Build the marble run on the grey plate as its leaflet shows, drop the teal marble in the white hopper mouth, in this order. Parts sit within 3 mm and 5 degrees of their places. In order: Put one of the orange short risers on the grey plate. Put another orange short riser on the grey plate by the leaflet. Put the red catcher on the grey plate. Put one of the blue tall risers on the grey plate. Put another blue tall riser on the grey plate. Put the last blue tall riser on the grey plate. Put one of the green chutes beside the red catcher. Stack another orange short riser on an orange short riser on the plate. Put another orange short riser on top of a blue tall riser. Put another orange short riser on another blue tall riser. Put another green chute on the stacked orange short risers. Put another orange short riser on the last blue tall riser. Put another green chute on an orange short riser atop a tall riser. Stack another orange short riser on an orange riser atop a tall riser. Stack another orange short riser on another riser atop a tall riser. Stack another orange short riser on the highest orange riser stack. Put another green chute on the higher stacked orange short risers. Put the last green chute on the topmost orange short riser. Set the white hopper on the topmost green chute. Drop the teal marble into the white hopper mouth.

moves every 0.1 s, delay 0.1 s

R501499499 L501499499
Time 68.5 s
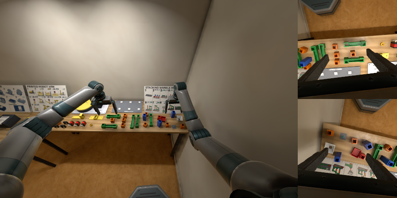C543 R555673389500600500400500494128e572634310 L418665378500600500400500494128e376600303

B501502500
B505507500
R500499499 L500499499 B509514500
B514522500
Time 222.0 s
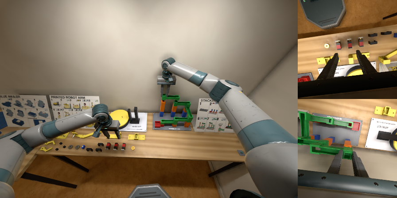C543 R532639402500600500400500503031e590577339 L442667329500600500400500503060e366604290

R501514498
R501511498
R501509499
hold
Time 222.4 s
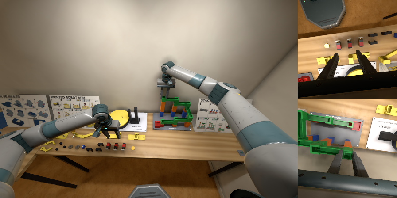C543 R532644402500600500400500503031e589579339 L442667329500600500400500503060e366604290

hold
hold
hold
R500500498500500500514
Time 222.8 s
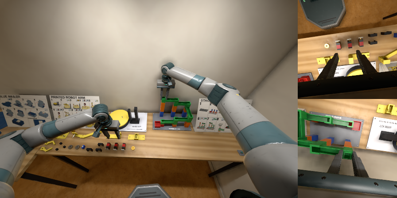C543 R532646402500600500400500503031e589580338 L442667329500600500400500503060e366604290

hold
R500499498
hold
R501498499
hold
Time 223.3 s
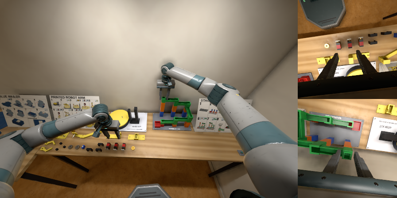C543 R532646402500600500400500503045e589580338 L442667329500600500400500503060e366604290

R501496499
R501486499
R504474497
R521469490501500500500e523485496
R542472482502500500500e544487488
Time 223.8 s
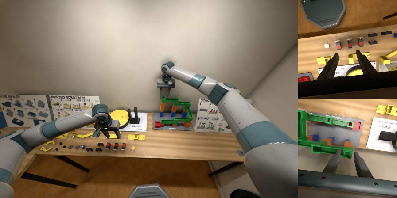C543 R532643402500600500400500503045e589579339 L442667329500600500400500503060e366604290

R563487474502501500500e563497476
R575502469503501500500e571505467
R581515466502502500500e573508460
R582521465502502500500
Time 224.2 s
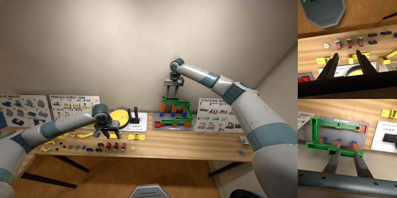C543 R547637397500600503400500504045e606577333 L442667329500600500400500503060e366604290

R582523465502502500500
R581523465502501500500
R581523465503501500500
R581523465503501500540
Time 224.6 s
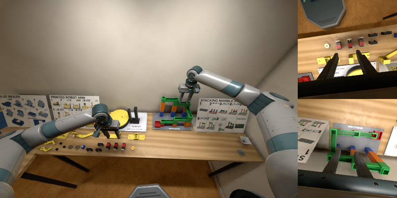C543 R572644386500600506400500506045e628579318 L442666329500600500400500503060e366604290

R581523465503502500540
R581522466503502500540e546493443
R582522466503502499526e542490443
R581522466e537487445
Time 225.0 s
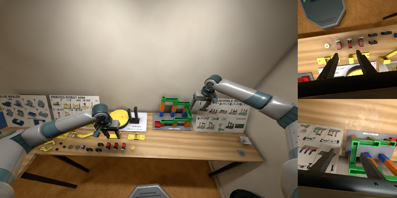C543 R597652376500600509400500507087e645579300 L442666329500600500400500503060e366604290

R581523465502501499500
R581523465503502500500
R582522466503502500500
R582522466503502499500
